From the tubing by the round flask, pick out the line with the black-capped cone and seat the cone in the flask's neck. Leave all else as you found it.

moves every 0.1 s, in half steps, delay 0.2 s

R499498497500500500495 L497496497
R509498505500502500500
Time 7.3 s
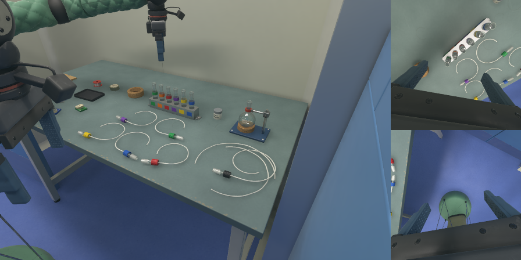C535 R434565311500600500509500400110e403536192 L462567473500600500509500400110e345529521

R524498515499504502486
R544500526501506503500
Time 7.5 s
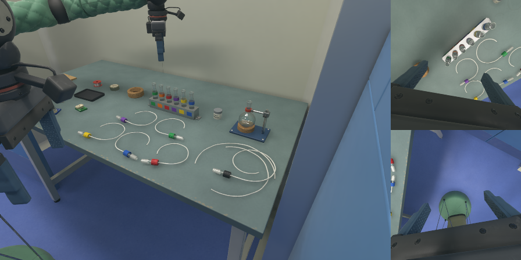C535 R434565311500600500509500400105e403536192 L461567473500600500509500400110e345529521

R560502536501510503491
R573504545499512504500 L499496497
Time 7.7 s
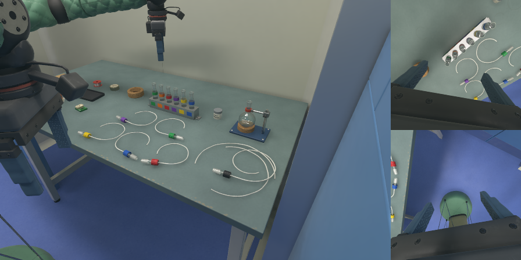C535 R438565314499600500507500400096e405536194 L461567473500600500509500400110e345529521

R580508549499512504490
R583512552501512503500e545506573
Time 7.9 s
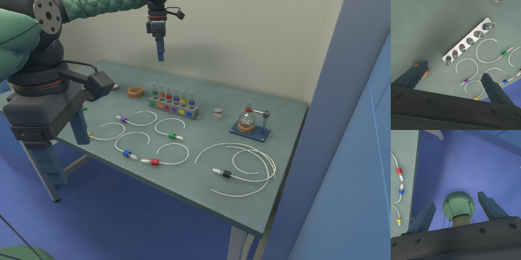C535 R445566318497600500503500400087e408537199 L462568473500600500509500400110e345529521

R583514552501512503491e542506574
R584516551501512503500e542508580
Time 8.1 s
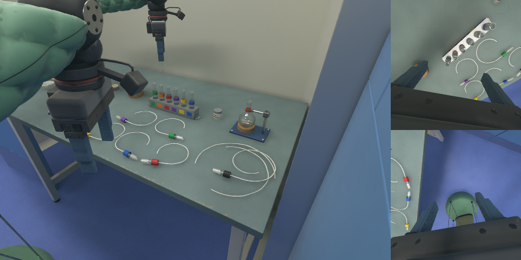C535 R452567322496600499499499400077e413537206 L462568473500600500509500400110e345529521

R584520551501512503490
R584524551501512503500
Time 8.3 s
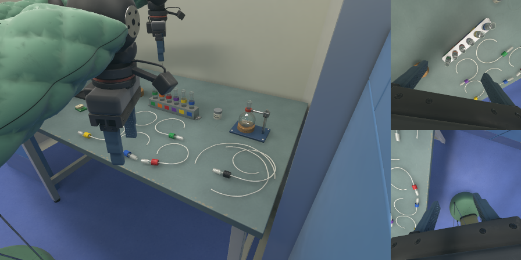C535 R464569330494600500494500400068e418537213 L462567473500600500509500400110e345529521

R584526551501512503490
R582530550501512503500
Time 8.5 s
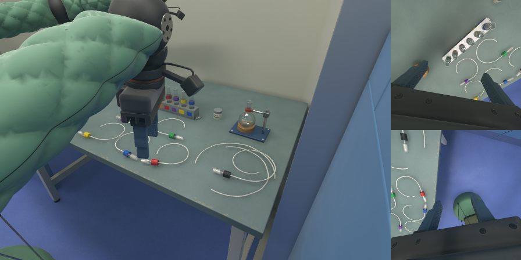C535 R473571335492600500489500401058e421538221 L462567473500600500509500400110e345529521

R580532549501512503491
R580538551501514503500
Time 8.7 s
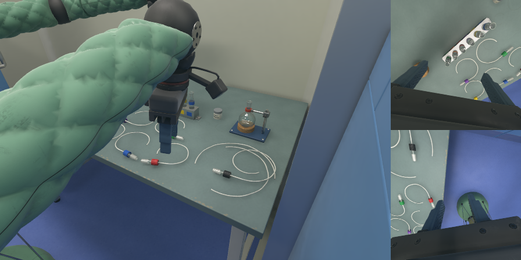C535 R483575341490599501485499401048e425539229 L462567473500600500509500400110e345529521

R576542548501514503500
R575546545503514503500
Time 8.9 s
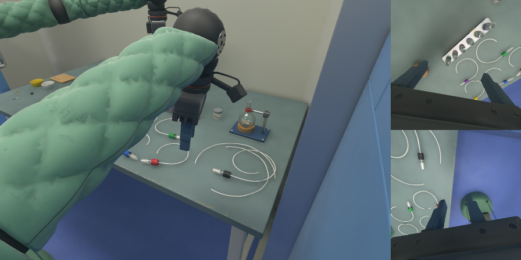C535 R492579347488599502480499402039e428540238 L462567473500600500509500400110e345529521

R573550545503514503500
R568558543503516503500
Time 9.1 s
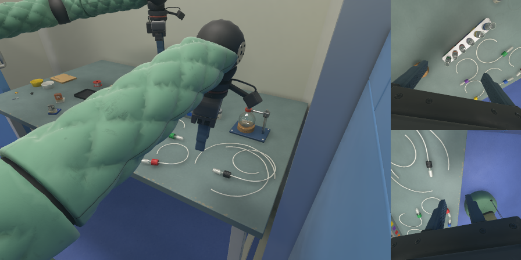C535 R498582351487599502476499403039e430542247 L462567473500600500509500400110e345529521

R561566538503516503500
R551570530503516503500
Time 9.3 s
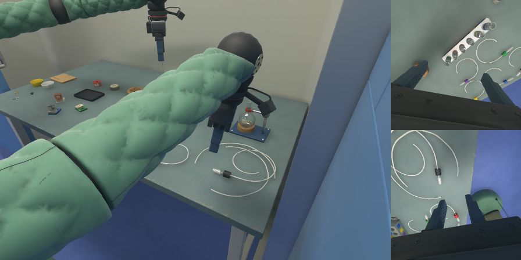C535 R508590357484599505470500405039e432544257 L462567473500600500509500400110e345529521

R536570523503516503500
R521564514501514503500
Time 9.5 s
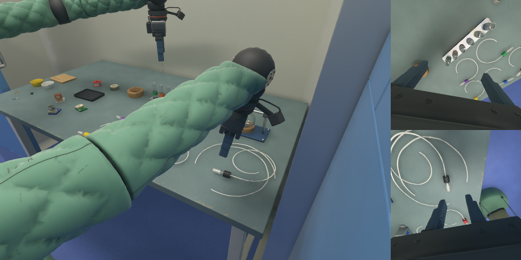C535 R515597361483598507464500407039e433547266 L462568473500600500509500400110e345529521

R511550506
R502528501501504498500
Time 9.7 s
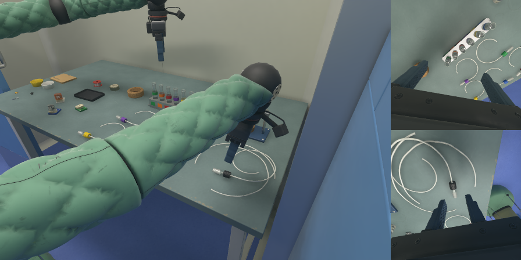C535 R518603363481598508460500408039e433550273 L462568473500600500509500400110e345529521

R499512497
hold
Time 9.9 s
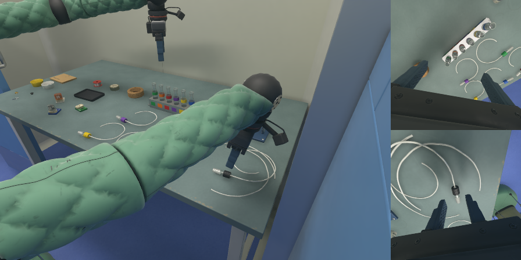C535 R520610364481598509457499410039e433553276 L462567473500600500509500400110e345529521

hold
hold
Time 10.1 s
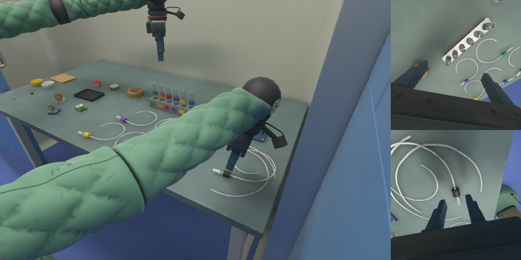C535 R520611364481598509456500410039e433554276 L461567473500600500509500400110e345529521

hold
R497496497 L499496497
R496492494
R496492494
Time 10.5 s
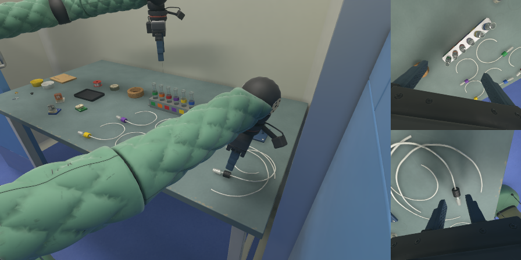C535 R520611364482598509456500410039e433554276 L462567473500600500509500400110e345529521

hold
hold
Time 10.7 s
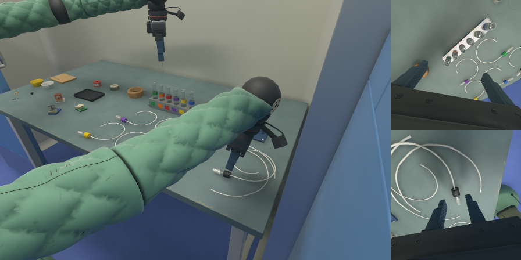C535 R520611364482598509456500410039e433554275 L462567473500600500509500400110e345529521

R496512501
R493526502502502501500
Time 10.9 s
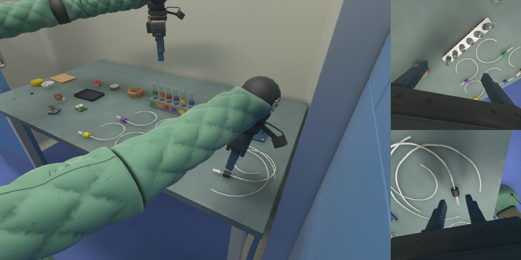C535 R520611364482598509456500410039e433554275 L462567473500600500509500400110e345529521

R490538503
R489544502500502500500
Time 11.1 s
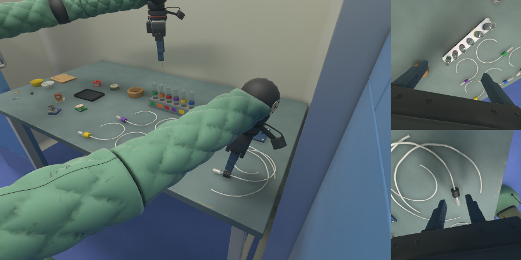C535 R519613364482598509456500410039e433554275 L462567473500600500509500400110e345529521

R489542502500502500500
R491528501
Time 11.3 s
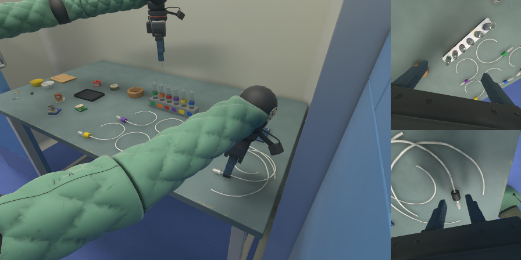C535 R519616364481598510455500411039e433557275 L462567473500600500509500400110e345529521

R494516500
R494510500
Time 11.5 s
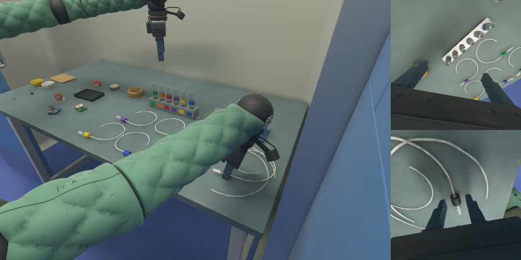C535 R518622365481598510454500411039e432560275 L462567473500600500509500400110e345529521

R496504499
hold
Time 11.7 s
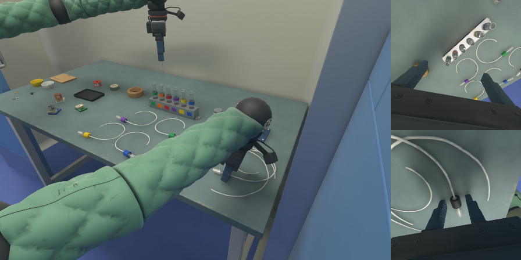C535 R517624365481598510454500411039e432561275 L462567473500600500509500400110e345529521

hold
R496496499500500500461
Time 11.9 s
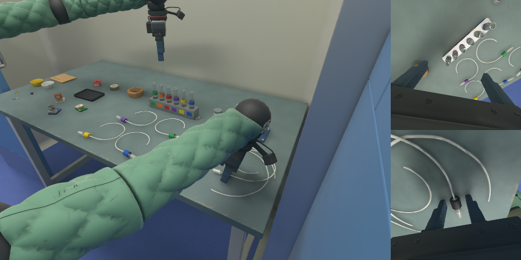C535 R517625365481598510454500411039e432561275 L462567473500600500509500400110e345529521

hold
hold
hold
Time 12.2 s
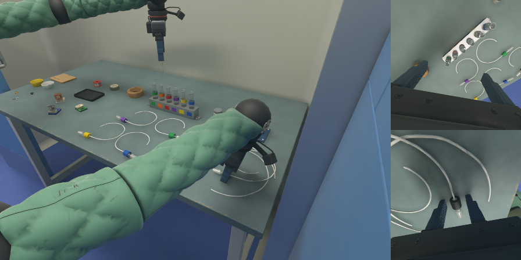C535 R517625365481598510454500411039e432561275 L462567473500600500509500400110e345529521

hold
hold
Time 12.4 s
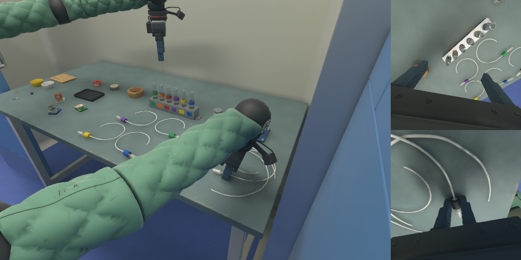C535 R517625365481598510454500411019e432561275 L462567473500600500509500400110e345529521

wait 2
R495488502498506499500
R490478509496512501500
R476468521494520498500
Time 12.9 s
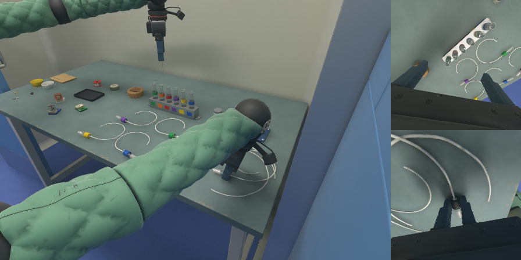C535 R517625365481598510454500411019e432561275 L462567473500600500509500400110e345529521

R461460533493524495500
R453464537498524493500
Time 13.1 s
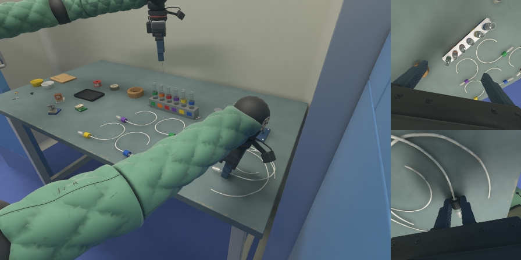C535 R516623367482598509450499413019e432560275 L462567473500600500509500400110e345529521

R451470544505522491500
R458480547512520489500
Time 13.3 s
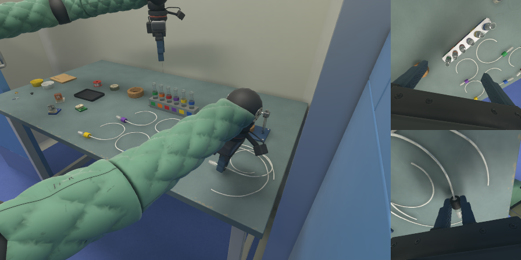C535 R512619370484598508443497418019e432559274 L462567473500600500509500400110e345529521

R468482550519522488500
R481484548524524487500
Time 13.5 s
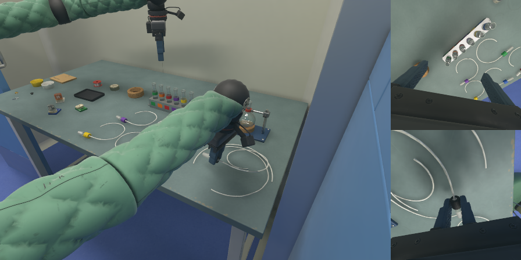C535 R507616375488599510436500423019e432558271 L461567473500600500509500400110e345529521

R491486550524524487500
R501488547522526486500
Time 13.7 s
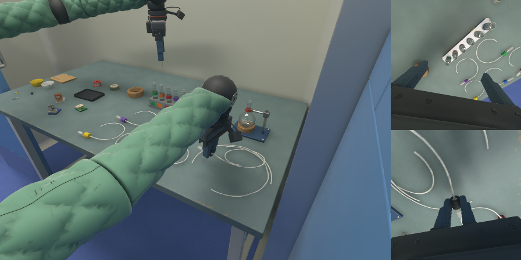C535 R505615379493599515431506427019e432559268 L462567473500600500509500400110e345529521

R503488546520528486500
R508486543515528486500
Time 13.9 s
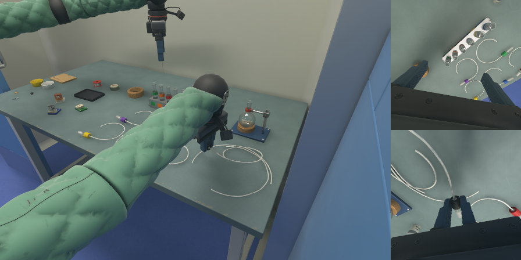C535 R503613386501597526424517437019e431561266 L462567473500600500509500400110e345529521

R510486544513530488500
R509488541508534488500
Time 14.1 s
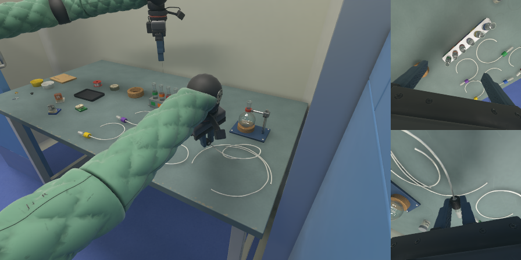C535 R504613391509594532419526447019e431563266 L462567473500600500509500400110e345529521

R509488541503536491500
R507486541498536493500
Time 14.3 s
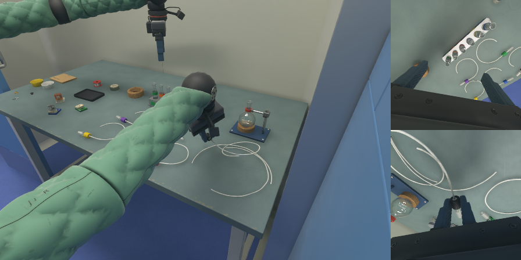C535 R505612395515593534416530455019e431563268 L462567473500600500509500400110e345529521

R503488539498536495500
R496490537496538499500
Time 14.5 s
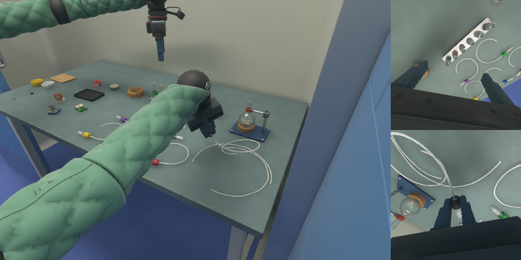C535 R507611401525591533411535470019e432562271 L462567473500600500509500400110e345529521

R492492529497534501500
R493492519499522502500
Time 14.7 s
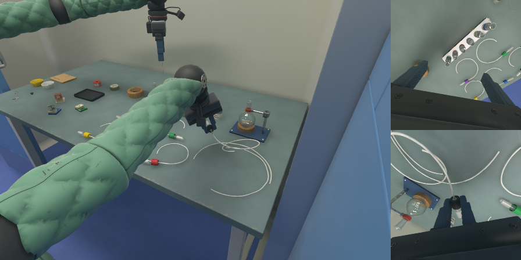C535 R507610406531591529409536482019e432560277 L462567473500600500509500400110e345529521

hold
hold
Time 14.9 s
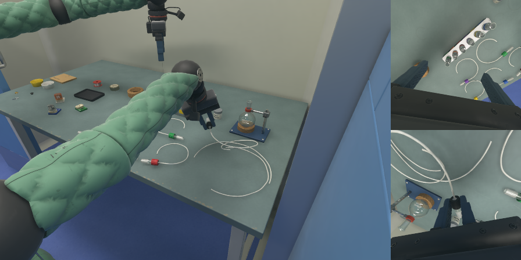C535 R507609409533591524407536492019e432559282 L462567473500600500509500400110e345529521

hold
hold
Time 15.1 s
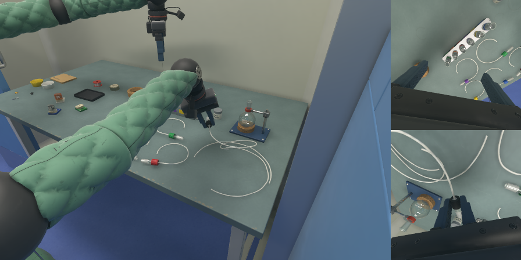C535 R506609410534592522406535498019e432559283 L462567473500600500509500400110e345529521

hold
R496496501
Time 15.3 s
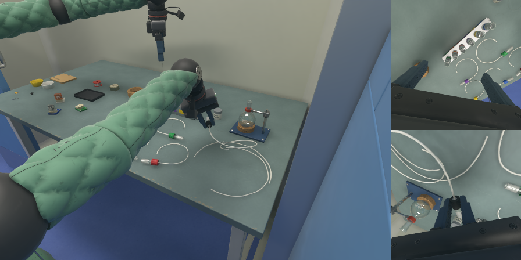C535 R507609410534592522406535497019e432559283 L462567473500600500509500400110e345529521

hold
R498496499
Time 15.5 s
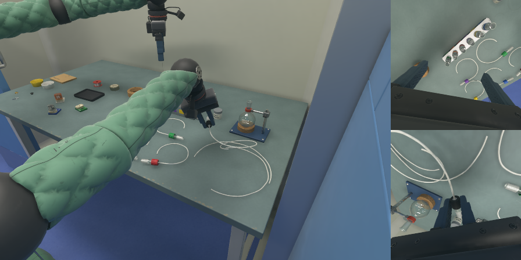C535 R506609410534592522406535497019e432559283 L462567473500600500509500400110e345529521

hold
hold
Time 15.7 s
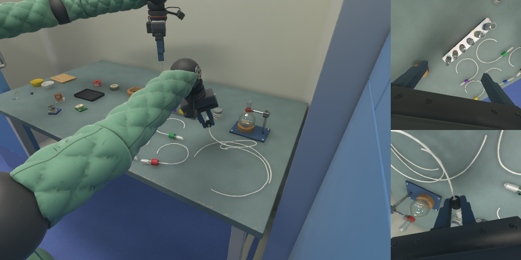C535 R506609411534592522406535497019e432559284 L462567473500600500509500400110e345529521

hold
R482498502502504501500
R465500505507508505500
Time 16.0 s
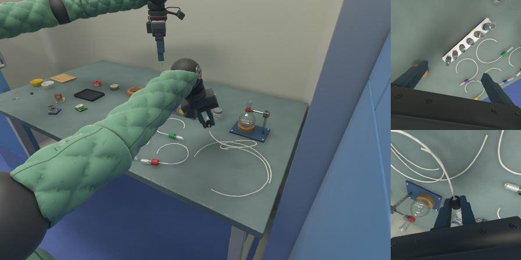C535 R506609411534592522406535497019e432559284 L462567473500600500509500400110e345529521

R447504505512510508500
R439506504516510510500
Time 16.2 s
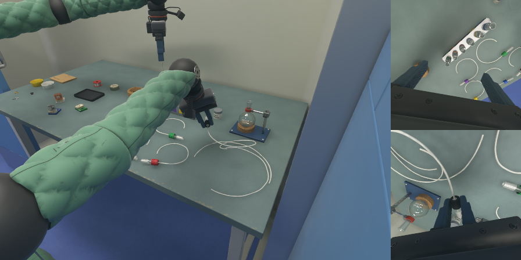C535 R504609411534592522406534500019e432559283 L462567473500600500509500400110e345529521

R429508503518506510500
R427506498518502510500
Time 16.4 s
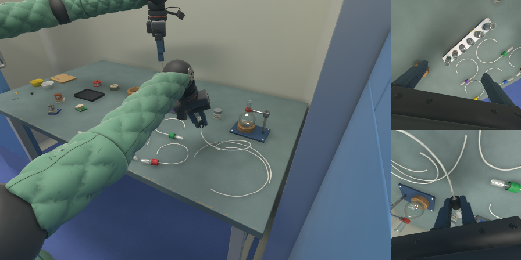C535 R498610412531591526405531505019e432561281 L462567473500600500509500400110e345529521

R423504496518498510500
R425500495514496507500
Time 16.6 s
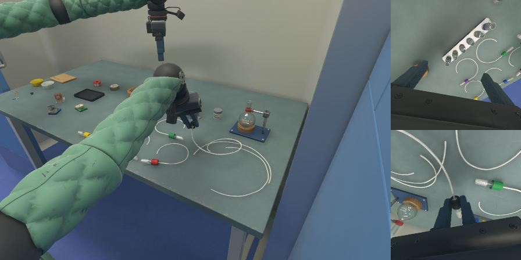C535 R491611412529590531404527509019e431565277 L462567473500600500509500400110e345529521

R433480498504490506500
R444462497496484505500
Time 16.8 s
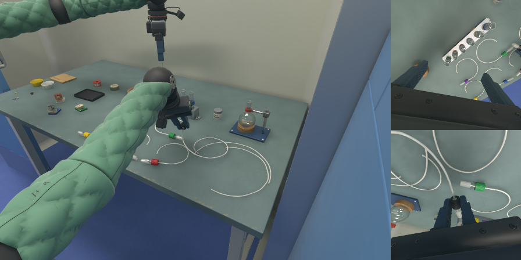C535 R482612412526589537403524510019e430569272 L462567473500600500509500400110e345529521

R461452501490482503500
R481458500489484502500
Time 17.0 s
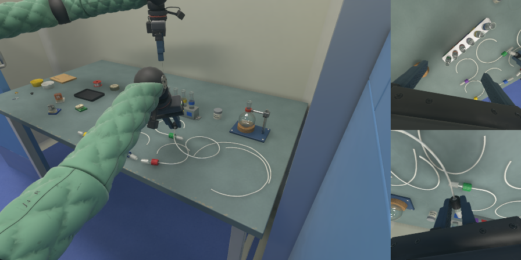C535 R476609412522589539403522506019e430570269 L462567473500600500509500400110e345529521

R492472499491490501500
hold
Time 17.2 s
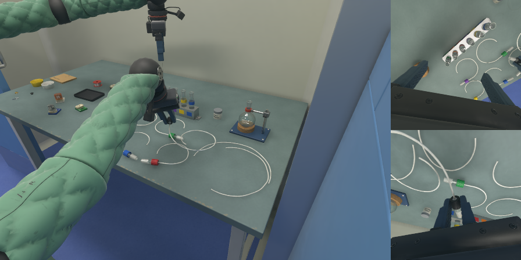C535 R472605412519591537402521499019e430567269 L462567473500600500509500400110e345529521

R499496497
hold
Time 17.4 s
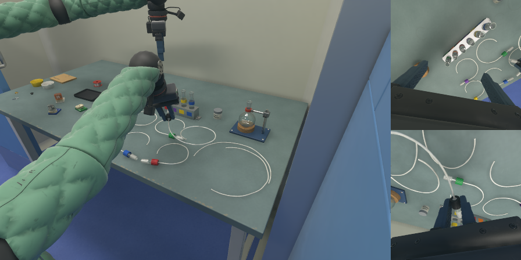C535 R472603412518592535402521495019e431564270 L462567473500600500509500400110e345529521

hold
hold
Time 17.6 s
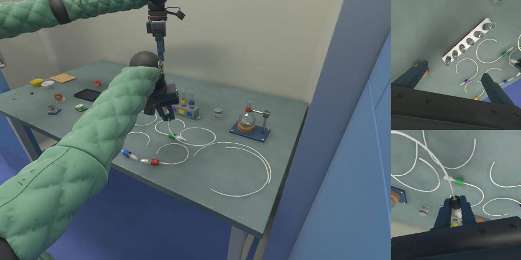C535 R472603412518592535402521495019e431564271 L462567473500600500509500400110e345529521

hold
hold
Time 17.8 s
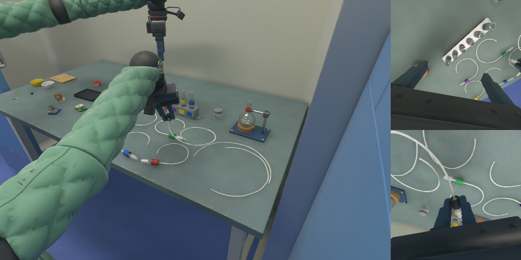C535 R472603412518592535402521495019e431564271 L462567473500600500509500400110e345529521

hold
hold
